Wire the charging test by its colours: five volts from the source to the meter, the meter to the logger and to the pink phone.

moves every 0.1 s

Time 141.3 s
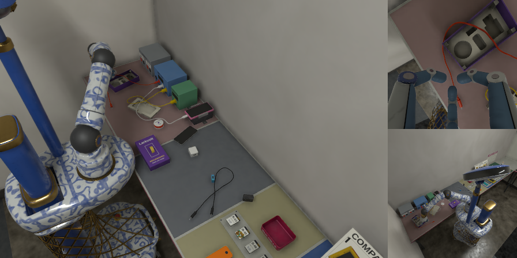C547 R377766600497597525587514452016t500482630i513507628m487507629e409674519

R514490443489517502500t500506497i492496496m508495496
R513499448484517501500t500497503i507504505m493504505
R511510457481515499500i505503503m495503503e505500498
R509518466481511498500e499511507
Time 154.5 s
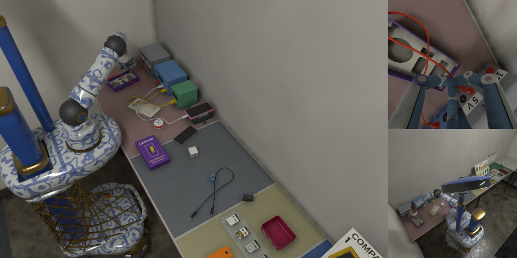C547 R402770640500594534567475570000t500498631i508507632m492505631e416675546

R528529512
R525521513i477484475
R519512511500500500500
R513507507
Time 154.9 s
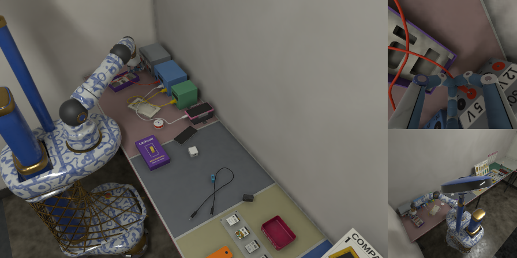C547 R412778645499595532567477570000t500498631i508507632m492504631e419688550

R508503504t500517485i478485477m521488479
R503501502t500514489i482487483m518490484
Rt500513489i483487484m517490485
hold
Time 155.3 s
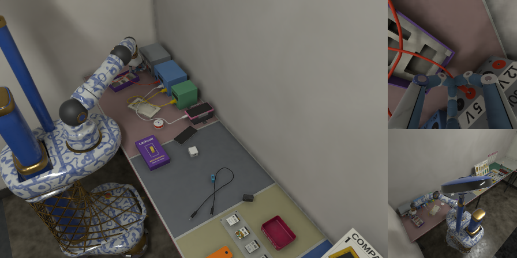C547 R413779646500595533567476570000t500498632i508507632m492504631e419690550

hold
hold
R505504502
R508508503
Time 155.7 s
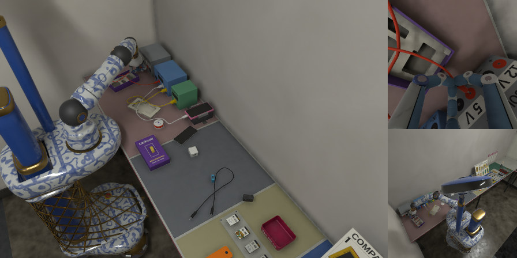C547 R414779647500595533567476570000t500498632i508507632m492504631e419691550

R506506503
R502502501
hold
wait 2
R502501501
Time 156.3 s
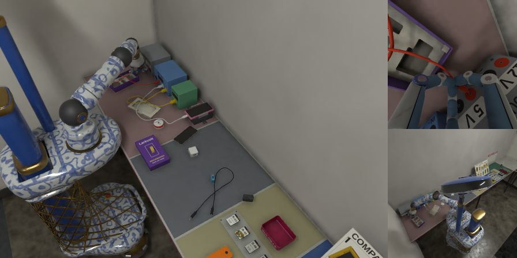C547 R415781647500595533567476570000t500498632i508507632m492504631e419693551

R503501502
R503501502
R504500502
R504500502
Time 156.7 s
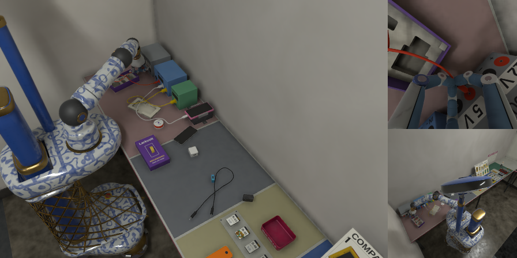C547 R417782648500595533567476570000t500498632i508507632m492504631e419694551

R504500502
hold
Rt500515487i480486481m519489482
Rt500517485i478485478m521488479
Rt500519483i476484474m523487476
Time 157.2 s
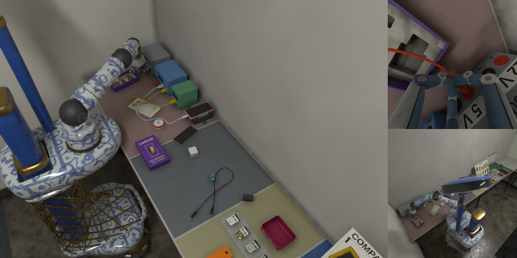C547 R417782649500595533567476570000t500498632i508507632m492504631e419695552

R502500501501501499500
R503499501502503497500
R505498502502506494500
R508499503503507493500
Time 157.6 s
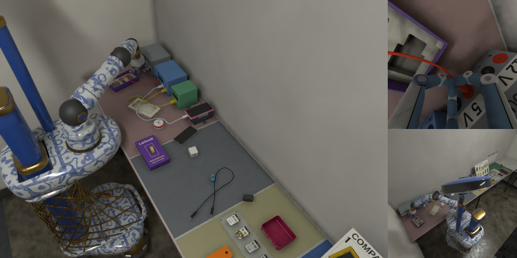C547 R418782649504594534568473568000t500498631i508507632m493504631e418693552

R511499505503507494500
R511498505502504496500
R513498505501502498500
R513499505t500518485i477486477m521490478
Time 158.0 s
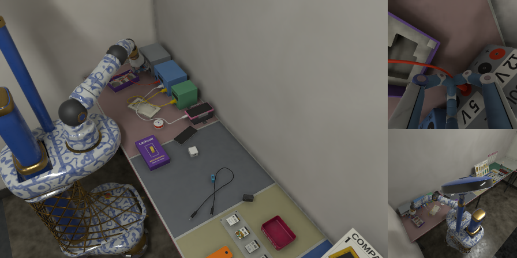C547 R419782650512592536571466562000t500497632i509505632m493502631e415692553

Rt500517487i480488481m518492482
Rt500515490i482491485m515493486
R509500503t500512492i485492488m512495489
Rt500510494i488494491m509497492
Rt500508496i491496494m506499495
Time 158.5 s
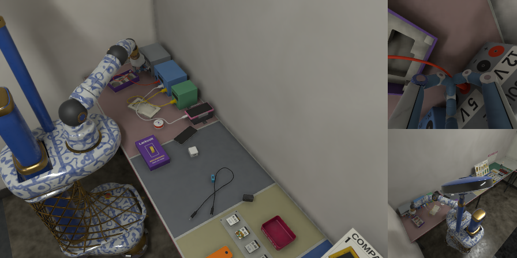C547 R420781650513592536571466562000t500496632i510504632m494501632e415692553

R508501503t500507497i493497495m504501496
R505501502t500502499i496500497m501503498
R501501501t500492500i503504499m494506500
R500502500t500485501i507506500m490508501
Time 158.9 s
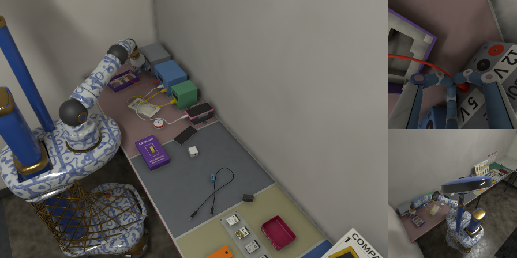C547 R421781650513592536571466561006t500492632i512505632m490504631e415691553

Rt500484502i507507500
R500500500t500486501i507507501m492506502
R500498499t500490500i503503500m494506501
R495486494t500492500i501500500m495506501e503487494
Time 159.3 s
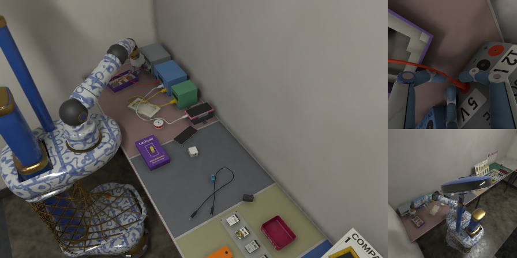C547 R421781650513592536572466561026t500479632i519511633m483508632e415691553

R490473487m496506501e504472488
R488465476500501501500t500500501m499501500e504459481
R490464467500503502500t500504500m501499500e504453474
R494464458500506503500t500505500m502498500e504451467
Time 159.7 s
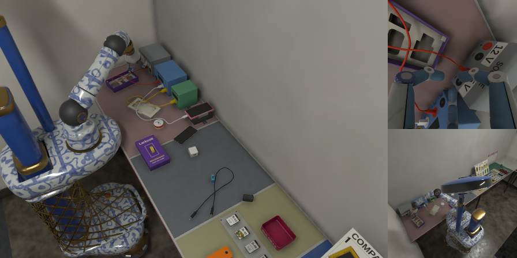C547 R416766639513592537574466558030t500476633i518510632m480512633e416674545

R499467451500509505500
R507474445500511506500
R515481443500513506500
R521488443500514505500
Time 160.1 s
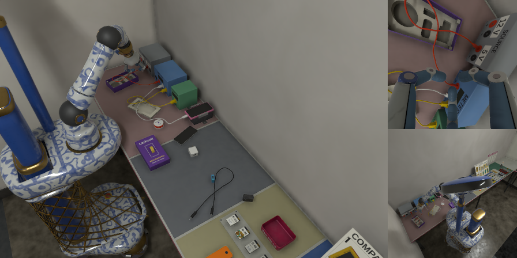C547 R420756615513592536585471544027t500479633i518510632m481511633e417655527

R525493443500515505500e502474460
R527497444500516505500e501478462
R529499445501516504500e497480466
R529500446501517503500e493482468
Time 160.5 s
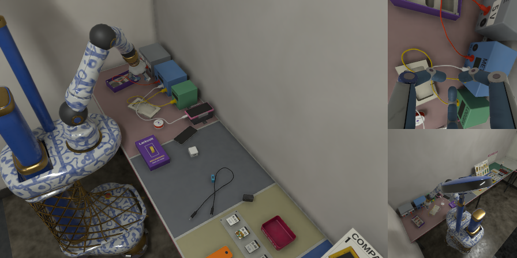C547 R433755591515593535594476522027t500479633i518510632m481511633e417644510

R529500446501518502500
R529500446501519502500
R528500447502519501500
R528500447502520500500
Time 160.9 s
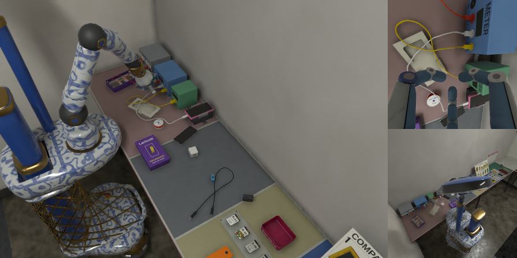C547 R444755571522592533597478498027t500479633i518510632m481511633e411637499

R528500447501520500500
R528499448501520500500
R528499448502520499500
R527500448502521499500
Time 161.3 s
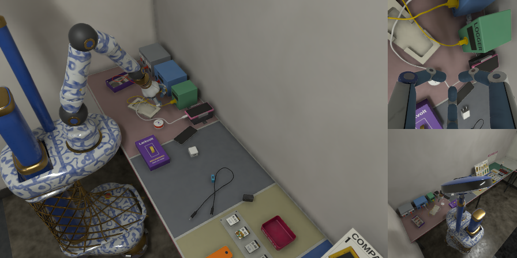C547 R458755545532591527591478464027t500479633i518510632m481511633e405633492

R526500447501521500500
R526499447501521500500
R524500445501521501500
R522500445500521502500
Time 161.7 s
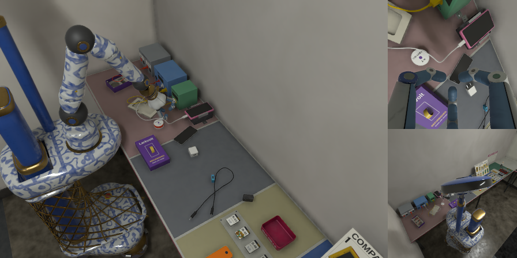C547 R468755524538591519578480440027t500479633i518510632m481511633e404632487

R521500444500521502500e505500481
R519501444501520503500e507501479
R517502443501520504500e507503478
R516502442500520505500e508504477
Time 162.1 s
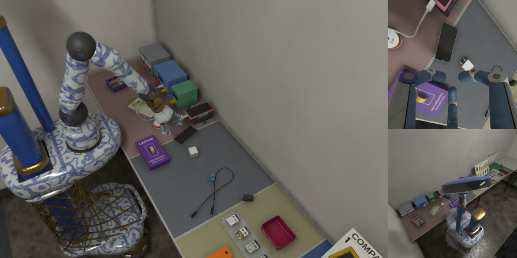C547 R478756497537593507553486417027t500479633i518510632m481511633e407633478

R515502442500520506500
R514502442500520507500
R514502442500519507500
R514502442500519508500
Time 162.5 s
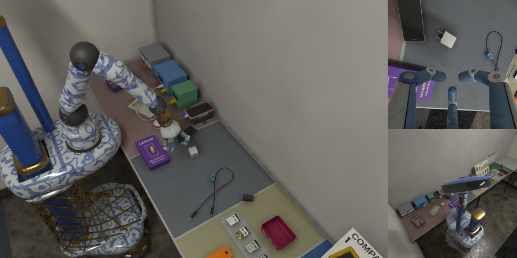C547 R484757471527596499528491404027t500479633i518510632m481511633e412636467

R514502442501518508500
R514503442501518508500e516516474
R514503441500517509500e519519474
R515504441500516509500e521522475
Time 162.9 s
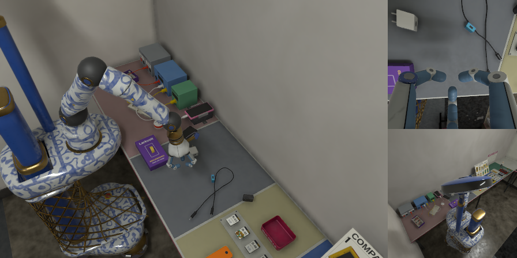C547 R490759449514599496506495400027t500479633i518510632m481511633e420643456

R515506442500516508500e522525476
R514510443499515508500e524529477
R513514445499513507500e524532477
R512517452499511505500
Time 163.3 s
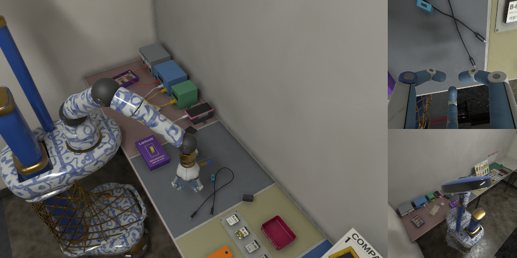C547 R497764421499600495482495402027t500479633i518510632m481511633e430656445

R511518459499509504500
R508518468499507503500
R506517476498505502500
R505515481
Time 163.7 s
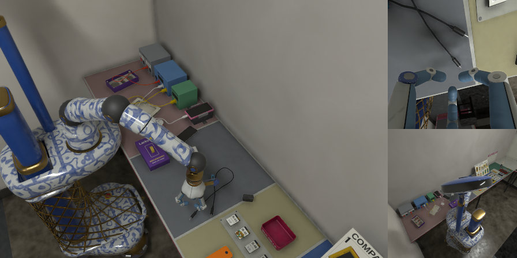C547 R500771408494600494473492404027t500479633i518510632m481511633e437669439

R505512485499501500500
R503507491
R501503497
hold
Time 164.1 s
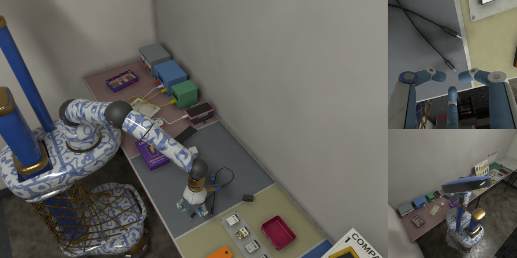C547 R501774404494600494472492404027t500479633i518510632m481511633e439673437

hold
hold
R502510506500500499500
R504521511500499499500
R504525511500498499500
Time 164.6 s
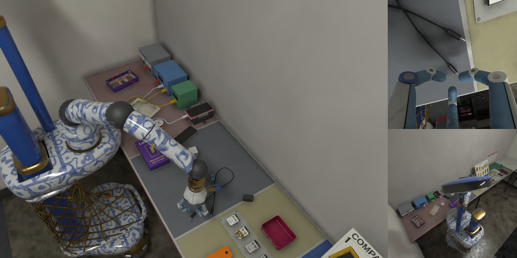C547 R502779407495600494473492404027t500479633i518510632m481511633e440675437

R503524508
R501520505500499500500
R501515502e502509496
R500508501
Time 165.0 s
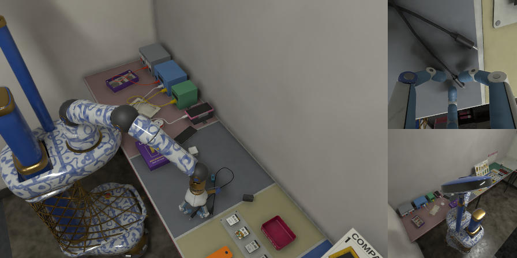C547 R503788409495600494474492404027t500479633i518510632m481511633e443680437

R500503500
hold
R500500500
hold
hold
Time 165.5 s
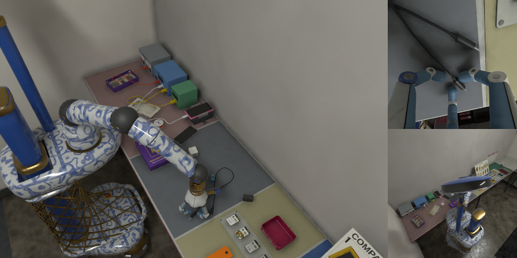C547 R503789409495600493474492404027t500479633i518510632m481511633e443680436

R500500500500499500500
R500501500
R500502500501499500500
R500503500
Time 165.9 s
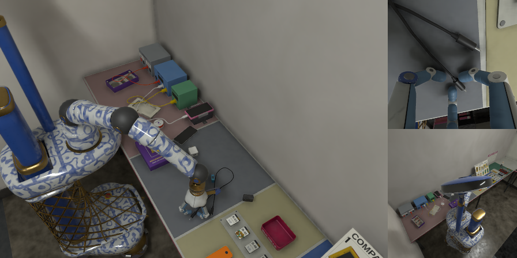C547 R503789409495600494475493403027t500479633i518510632m481511633e443681436

R500502500
hold
hold
Rt500503500i496498500m505497499
R500501500
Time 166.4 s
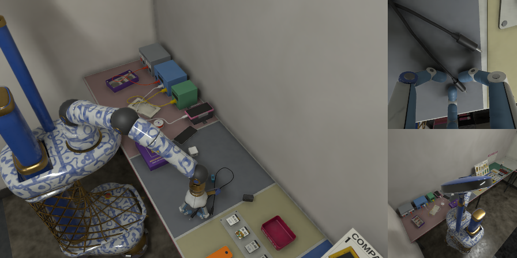C547 R503790409495600494476493403023t500480632i517510632m483510633e443681436

R500502500t500503500i496498500m504497500
Rt500503500i496498500m504497500
Rt500503501i496498500m504498500
R500502499t500503501i496498500m504498500
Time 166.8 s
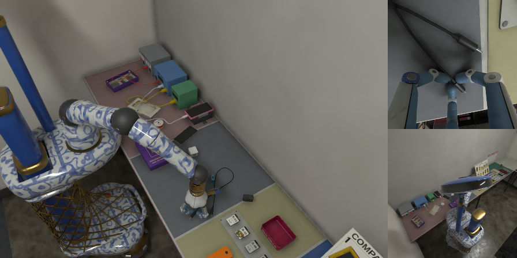C547 R503790409496600494476493403015t500484632i513508633m487507633e443681436

Rt500503501i501500500m500501500
Rt500503501i501501500m500501500
Rt500504501
hold
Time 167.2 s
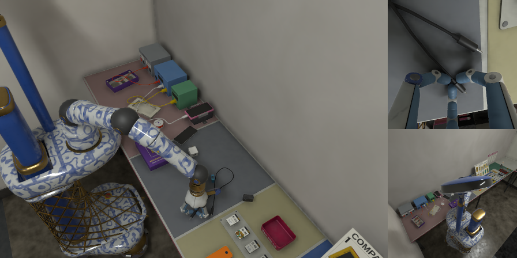C547 R503790409496600494476493403013t500489632i514508632m487508633e443681436

Rt500504501
Rt500504501
hold
Rt500502499i495497498m505497497
